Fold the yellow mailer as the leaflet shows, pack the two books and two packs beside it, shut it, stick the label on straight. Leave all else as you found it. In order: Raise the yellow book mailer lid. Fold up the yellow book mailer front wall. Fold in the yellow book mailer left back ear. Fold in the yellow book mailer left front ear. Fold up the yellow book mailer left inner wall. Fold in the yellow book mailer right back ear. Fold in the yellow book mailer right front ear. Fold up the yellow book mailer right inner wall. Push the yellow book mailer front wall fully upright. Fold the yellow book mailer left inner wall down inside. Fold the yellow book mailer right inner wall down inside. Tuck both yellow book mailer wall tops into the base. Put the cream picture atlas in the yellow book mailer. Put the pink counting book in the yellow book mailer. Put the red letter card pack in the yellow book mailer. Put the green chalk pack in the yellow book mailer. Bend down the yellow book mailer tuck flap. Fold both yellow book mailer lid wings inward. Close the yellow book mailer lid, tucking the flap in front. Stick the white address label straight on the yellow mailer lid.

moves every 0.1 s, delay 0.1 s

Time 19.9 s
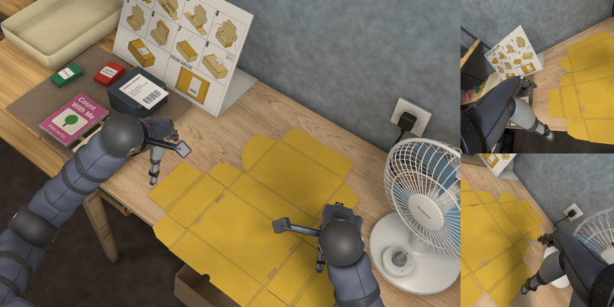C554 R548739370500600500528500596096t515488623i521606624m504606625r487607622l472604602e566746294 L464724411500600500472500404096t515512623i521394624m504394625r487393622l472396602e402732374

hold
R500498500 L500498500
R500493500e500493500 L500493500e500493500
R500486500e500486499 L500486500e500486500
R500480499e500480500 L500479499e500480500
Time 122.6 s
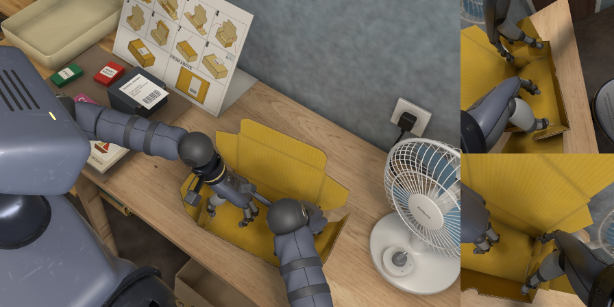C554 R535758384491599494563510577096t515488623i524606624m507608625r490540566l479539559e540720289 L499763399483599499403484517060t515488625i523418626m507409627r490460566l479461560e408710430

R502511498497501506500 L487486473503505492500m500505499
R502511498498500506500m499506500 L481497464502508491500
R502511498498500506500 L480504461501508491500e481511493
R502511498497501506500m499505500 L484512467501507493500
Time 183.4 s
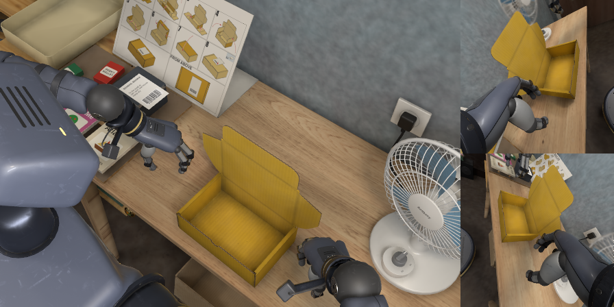C554 R539738350500600500483500599050t515514624i523580625m507579625r490540566l479539559e551676248 L465742417500600500400500500049t515486624i523421625m506421625r490460566l479461559e364683440

R500515500e500518499 L500515500e500518500
R500506500e500509499 L499507500
Re500502499
hold
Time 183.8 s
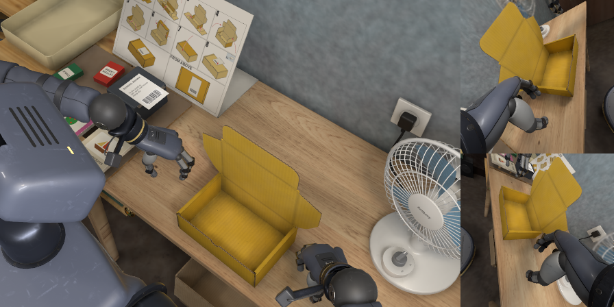C554 R539743350500600500483500599050t515514624i523580625m507579625r490540566l479539559e551683248 L464747417500600500400500500049t515486624i523421625m506421625r490460566l479461559e363690440

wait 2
Li500499500
Lt500506501i500491499m501496500r500500501
Lt499522500i500474496m500482499r500498515l500501505
Lt499537492i499463489m499467493r497475542l499494529
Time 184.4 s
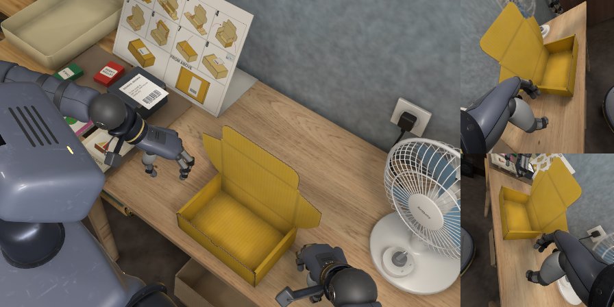C554 R539743350500600500483500599050t515514624i523580625m507579625r490540566l479539559e551683248 L464747417500600500400500500053t515488624i523418625m506420625r490460566l479461559e363690440

Lt498538485i498466487m498460487r496435544l494461544
Lt499527484i498477488m498468485r498421521l491421521
Lt500514488i499487491r501444498l491425493
Lt502505494r501471489l496457479
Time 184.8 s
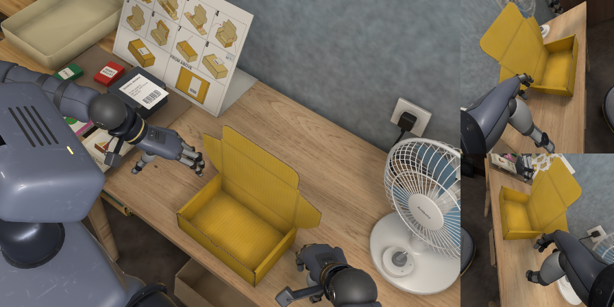C554 R539743350500600500483500599050t515514624i523580625m507579625r490540566l479539559e551683248 L464747417500600500400500500096t513531612i522376612m504377613r486400616l473419605e363690440

Lm500498498r501487493
L497500502500501500500t501496504i500504504m500504504r500501503l503503503
L483501513499507500500t500488510i500512510m500512510r500511509l503508508
L468502526499514500500m500512510r500512509l502508508
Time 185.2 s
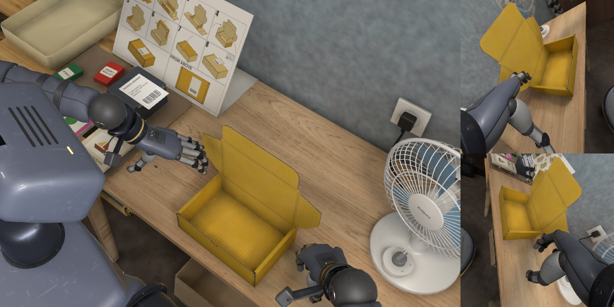C554 R539743350500600500483500599050t515514624i523580625m507579625r490540566l479539559e551683248 L464747417500600500400500501096t515535607i521371608m504371609r488372607l470378587e363690439

L461501532500517499500t500490506i500506504m500506504r500505504l500502502
L461501533499517499500t500495503i500505503m500505502r500503502l500503503
L462501533499517499500t500502500i500502501m500502500
L462502532499517499500t500508496i500502502m500502502l500501501
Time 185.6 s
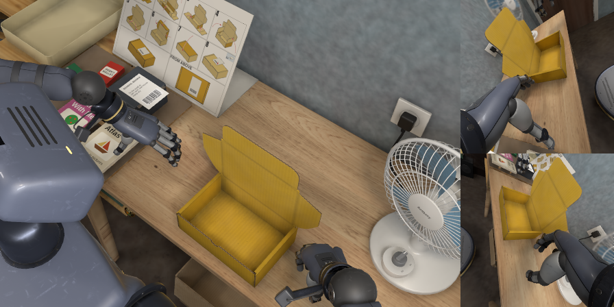C554 R538743350500600500483500599050t515514624i523580625m507579625r490540566l479539559e551683248 L449748430501600499403501524096t515522617i521383617m504382618r488382615l471385594e349683432

L462501531500517499500t500501499i500501501l500501501
L462501531500517499500t500496502i500499500m500499500
L462503532499517499500t500492503i500502500m500501499
L464507530499516499500t500499500i500501500m500501500
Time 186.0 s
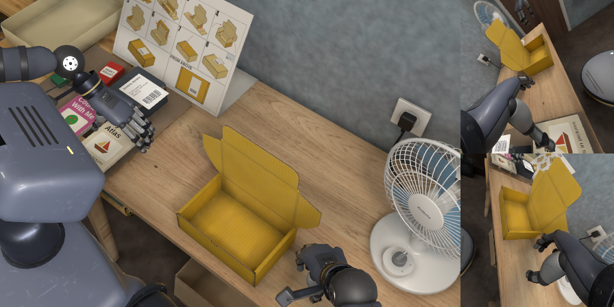C554 R539743350500600500483500599050t515514624i523580625m507579625r490540566l479539559e551683248 L432748444503600498412503547096t515524617i521384618m504384620r488384616l472387596e342680428

L474519521500512500500t500499500i499500500m500499500
L486528512500507500500t500495502i500502501m500501500
L495521504t500501500i500500501m500500501
L499508501t500499501m500501501
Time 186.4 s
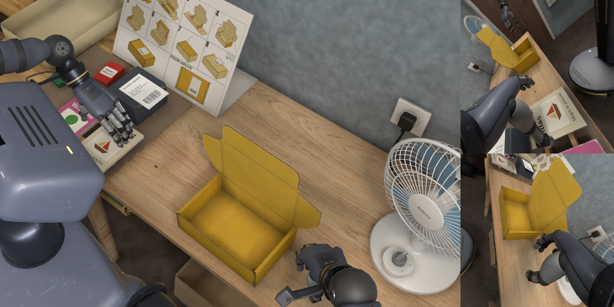C554 R539743350500600500483500599050t515514624i523580625m507579625r490540566l479539559e551683248 L420756454504600496422505562096t515520618i521385619m504384619r488384616l472387596e344682429

L500501500501500501500t500502499i500499500
hold
hold
hold
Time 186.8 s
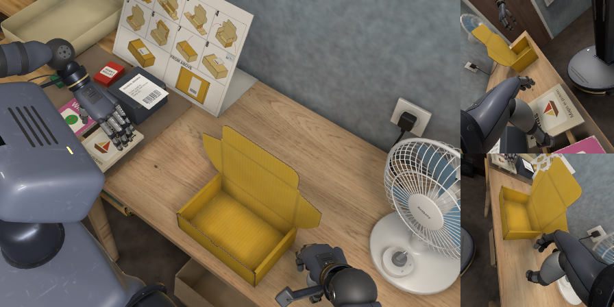C554 R539743350500600500483500599050t515514624i523580625m507579625r490540566l479539559e551683248 L420758454503600497422504563096t515520618i521385619m504385620r488384616l472387596e344682429

hold
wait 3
L500514500
L499527500e507505505
L499529500
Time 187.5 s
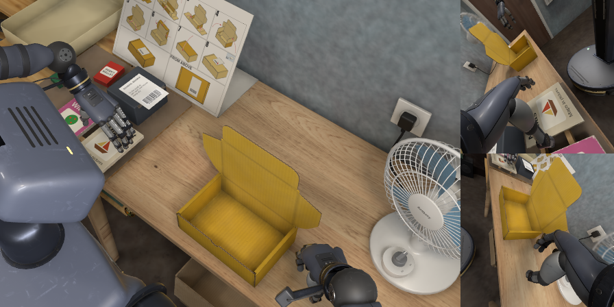C554 R539743350500600500483500599050t515514624i523580625m507579625r490540566l479539559e551683248 L420762454503600497422504563096t515521618i521385619m504385620r488384616l472387596e345683430

L500523501
L499515499
hold
hold
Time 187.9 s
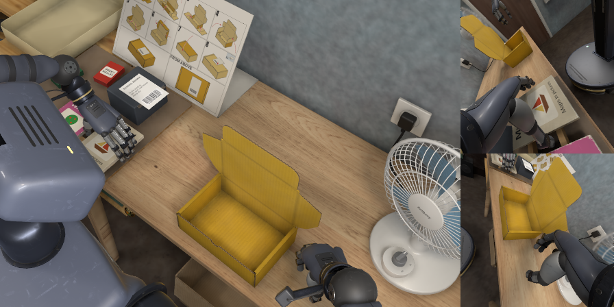C554 R539743350500600500483500599050t515514624i523580625m507579625r490540566l479539559e551683248 L419770454503600497422504563096t515521618i521385619m504385620r488384616l472387596e348686431

hold
Lt500497502i500506503m500504502r500504502l500504503
Lt500489506i500513506m500512505r500511506l500510507
Li500512505m500512504r500511505l500510507
Lt500495502i500510503m500511502r500510503l501510506
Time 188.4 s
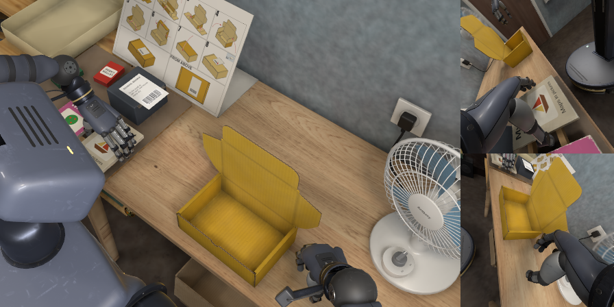C554 R539743350500600500483500599050t515514624i523580625m507579625r490540566l479539559e551683248 L420770454503600497422504563096t515518620i521391622m504390623r488389619l472392600e348686431

Li499500500m500497499r500503501l501502501
Lt500487503i500502500m500497499
Lt500480505i500505502m500499500
Lt499482504i500509503m500504501r500503501
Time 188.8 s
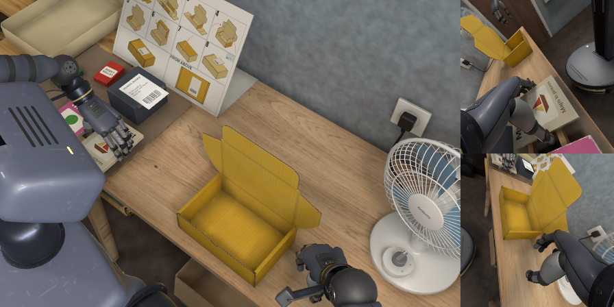C554 R539743350500600500483500599050t515514624i523580625m507579625r490540566l479539559e551683248 L420770454503600497422504563096t515515621i521392623m504392624r487394621l473400605e348686431

Lt499485503i500512504r500502501l499498499
Lm500505501
Lt499486503r501503501
Lr501504501
hold
L501498500
L501487500
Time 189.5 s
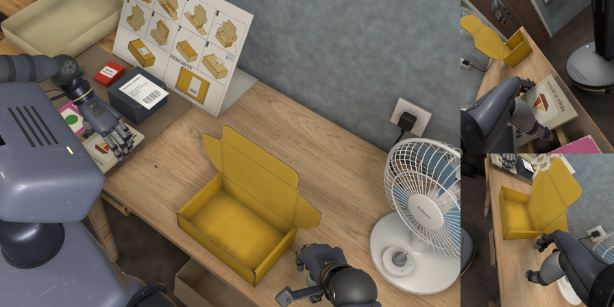C554 R539743350500600500483500599050t515514624i523580625m507579625r490540566l479539559e551683248 L420770454503600497422504562096t515514622i521391623m504392624r488392621l472399604e348686431

L501472500
L503461497
L508457493500498500500
L518467486500492500500t498486502
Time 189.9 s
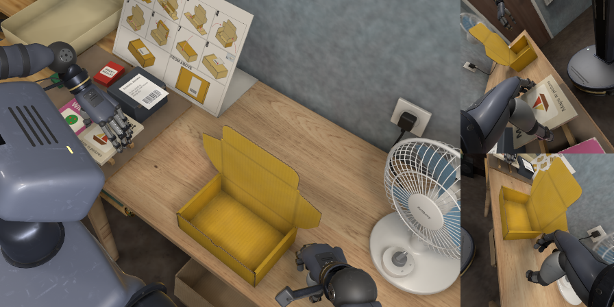C554 R539743350500600500483500599050t515514624i523580625m507579625r490540566l479539559e551683248 L421757453503600497422504562096t515513622i521391623m504392624r488392621l472399604e345683430

L528482479500486500500
L532493476499483500500
L532497476500482500500t497488502i500514504m500507501
L531499475500482500500
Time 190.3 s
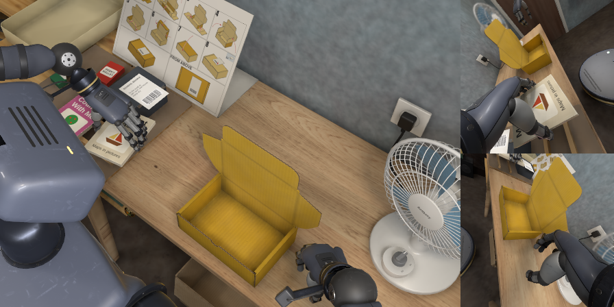C554 R539743350500600500483500599050t515514624i523580625m507579625r490540566l479539559e551683248 L433750444503600498410504544096t516512623i521390622m504391624r488391621l472399604e342680428

L531500475500483500500
L531500475500483500500
L532499475500482500500e514503511
L532499475500482500500e519506513
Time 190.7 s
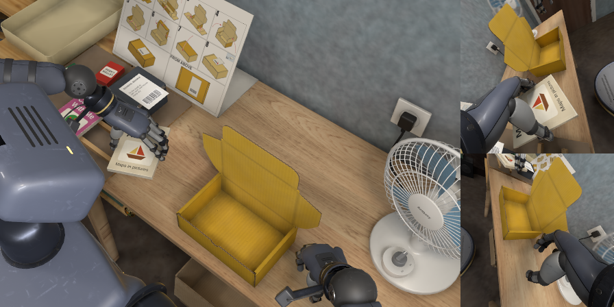C554 R539743350500600500483500599050t515514624i523580625m507579625r490540566l479539559e551683248 L446750433502600499402503519096t515513622i521391623m504391624r488391621l472399604e345682430

L532499475500482500500
L531500475500482500500
L532499476500482500500
L532500476500482500500t498489502
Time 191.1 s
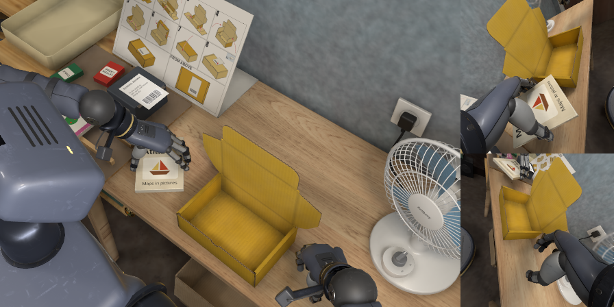C554 R539743350500600500483500599050t515514624i523580625m507579625r490540566l479539559e551683248 L460750422502600499400502493096t515513622i521391623m504391624r488391621l472399604e356687436

L532500475500482500500
L533500475501482500500
L533500475501482500500
L533500475500483500500e560526501
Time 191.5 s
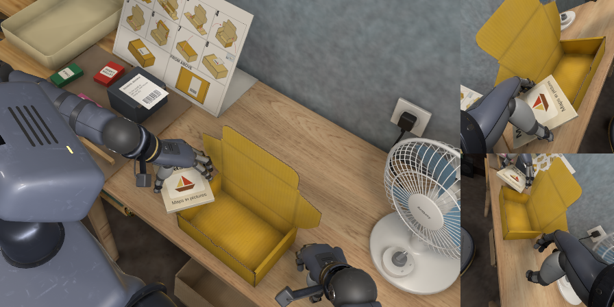C554 R539743350500600500483500599050t515514624i523580625m507579625r490540566l479539559e551683248 L475750411502600500406502466096t515513622i521391623m504392624r488392621l472399604e376699442

L533501475500483500500e563523495
L533501475501482500500e563522490
L532500474501482500500
L532500474500483500500
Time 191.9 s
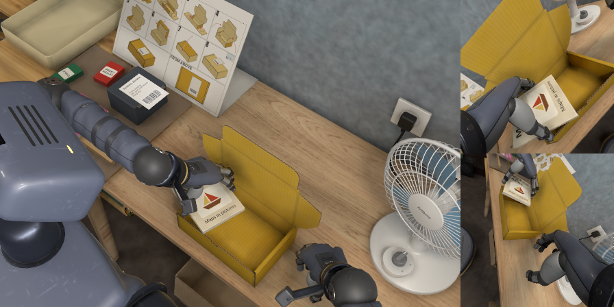C554 R539743350500600500483500599050t515514624i523580625m507579625r490540566l479539559e551683248 L489751400502600501419502442096t515513622i521391623m504392624r488392621l472399604e403710439

L532502476500484500500
L528509484500487501500
L522515494501491501500e524507485
L511511499501496500500
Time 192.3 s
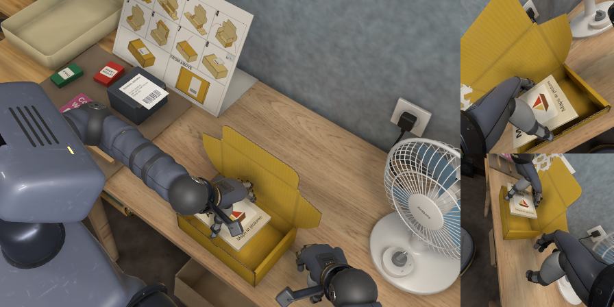C554 R539743350500600500483500599050t515514624i523580625m507579625r490540566l479539559e551683248 L502754392501600501434501425096t515513622i521391623m504392624r488392621l472399604e426718429

L503503500
hold
hold
hold
Lt498490502i500514504r500505501
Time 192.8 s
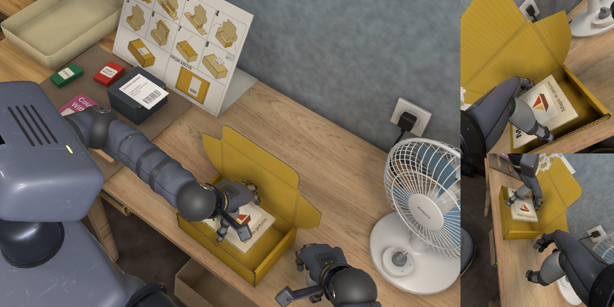C554 R539743350500600500483500599050t515514624i523580625m507579625r490540566l479539559e551683248 L504756392501600502435502424096t515513622i521391623m504392624r488392621l472399604e429718427

L500505501
L502516503
L502525503
L501528501m501505501r500503501
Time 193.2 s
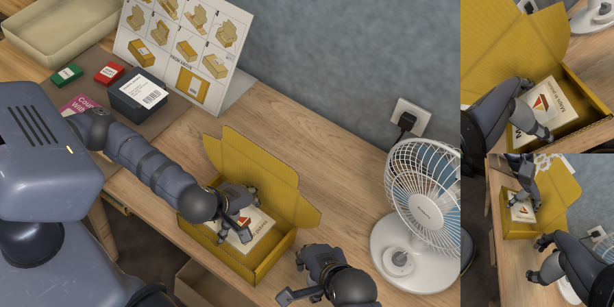C554 R539743350500600500483500599050t515514624i523580625m507579625r490540566l479539559e551683248 L505761393501600502435502424096t515514622i521392623m504392624r488393621l472399604e428720427

L500528500e495508497
L500525500
L500520500
L499514499
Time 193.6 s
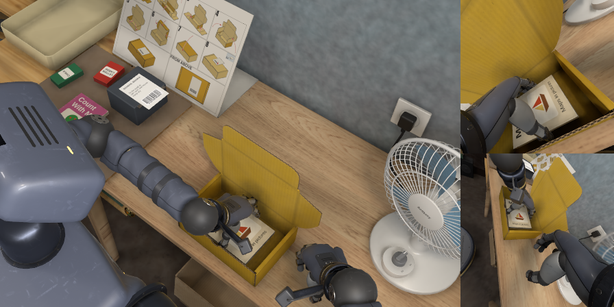C554 R539743350500600500483500599050t515514624i523580625m507579625r490540566l479539559e551683248 L505772393501600502435502424096t514514622i522392623m505392624r488392621l472399604e426723425

L499508500
L500502500
hold
hold
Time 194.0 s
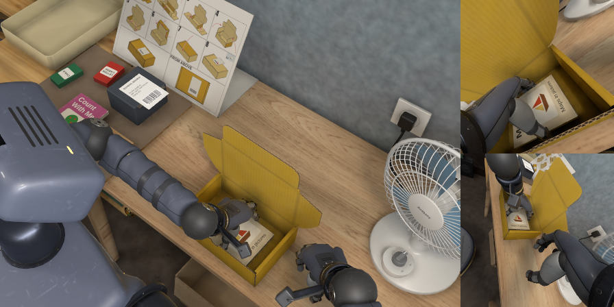C554 R539743350500600500483500599050t515514624i523580625m507579625r490540566l479539559e551683248 L505776393501600502435502424096t514514622i522392623m505392624r488392621l472399604e425725424

hold
Lt500489503m499505501
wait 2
Lt500487503i499511503m500503500r500504501
hold
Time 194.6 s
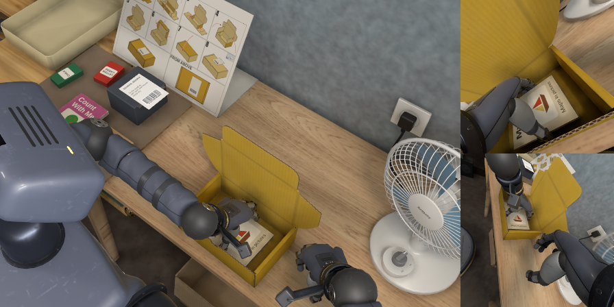C554 R539743350500600500483500599050t515514624i523580625m507579625r490540566l479539559e551683248 L505775393501600502435502424096t514516621i521394624m504394625r488394621l472399604e425725424

hold
Lt499494502i500506502m500501501r500502501
Lt499501499i500501500m500501500r500501500l500499500
Lt499502498i500499499m500499499r500499500
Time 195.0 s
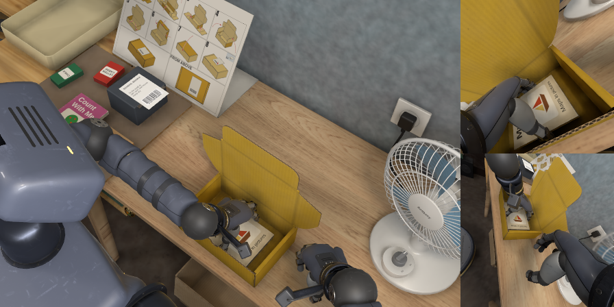C554 R539743350500600500483500599050t515514624i523580625m507579625r490540566l479539559e551683248 L505775393501600502435502424096t515516622i521393623m504393624r487393621l472399604e425725424

Lt500502498i500498498m500497498r500497499l500498499
Lt500502499i500498499
Li500499500
Lt500503499
